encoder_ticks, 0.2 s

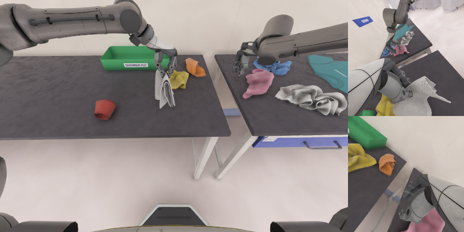R joints 108 71 -118 106 71 -40 68, 729 -317 132, 0 0 -100, 100 1 0, 34, tips 14 26 134, 24 76 136, 7 76 135, -11 76 132. L joints 94 55 -75 107 106 -52 -3, 627 28 184, 0 -1 -100, -27 96 0, 4, tips 16 -34 135, 25 -53 135, 6 -56 137, -11 -49 130. Torso joints 585. Base. Head 0 49. Camera 134 -1 480, 66 0 -75, 0 -100 0
3276,2859,709,3249,2850,1590,2824,34,14,26,134,24,76,136,7,76,135,-11,76,132,3122,2669,1193,3261,3255,1455,2014,4,16,-34,135,25,-53,135,6,-56,137,-11,-49,130,585,0,0,2048,2049,2602

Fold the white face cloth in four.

3275,2858,709,3248,2849,1591,2824,34,14,26,134,24,76,136,7,76,135,-11,76,131,3120,2749,1183,3307,3231,1463,2077,0,23,-81,111,18,-28,121,5,-39,127,-11,-46,129,585,0,0,2048,2049,2602
